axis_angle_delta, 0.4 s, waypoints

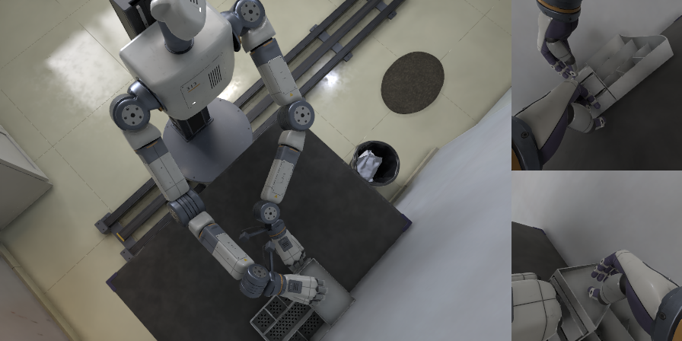R 786 -162 845, 40 30 -87, 69 53 50, 19, tips 15 30 124, 21 64 126, 4 64 125, -13 65 122, -27 66 110. L 698 -169 752, 46 -9 -88, -87 17 -47, 9, tips 15 -29 125, 15 -63 125, 6 -43 74, -10 -40 66, -21 -39 60. Base. Camera 620 -260 2080, -18 17 -97, 69 72 0

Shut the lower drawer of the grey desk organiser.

right position: 0.2 0.0 -0.1; rotation: 0.14 0.98 0.17 0.2; gripper: 2.4; thumb: 0.0 -0.5 0.1; index: 0.0 0.0 0.0; middle: 0.0 0.0 0.0; ring: 0.0 0.0 0.0; little: 0.0 0.0 0.0
left position: -0.1 0.0 -0.1; rotation: 0.31 0.71 0.64 0.3; gripper: 1.3; thumb: 0.0 0.0 0.0; index: -0.2 -0.9 0.1; middle: 0.0 0.0 0.0; ring: 0.0 0.0 0.0; little: 0.0 0.0 0.0
base: 0.0 0.0 0.0
